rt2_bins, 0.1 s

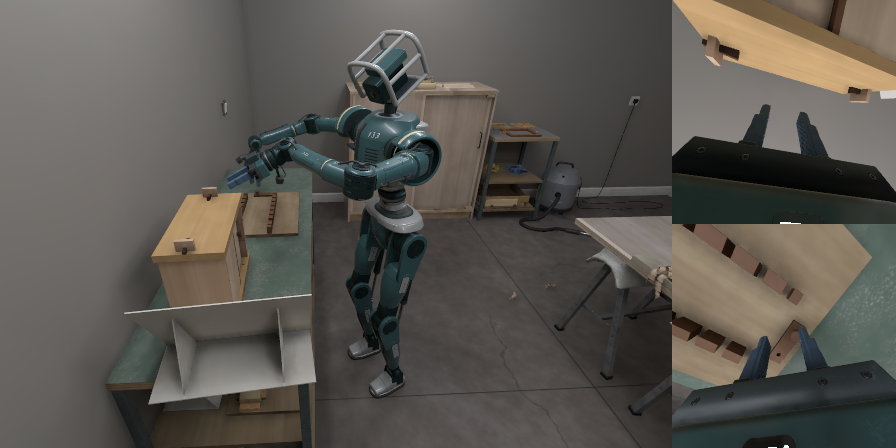R 436 -588 107, 8 -5 -100, 46 -88 8, 40. L 624 59 392, 90 -11 -42, 12 99 0, 38. Base. Camera 749 1173 840, -35 -80 -49, -92 40 0

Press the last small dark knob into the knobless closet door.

0 127 123 128 131 131 126 162 128 128 128 128 128 128 166 128 128 128
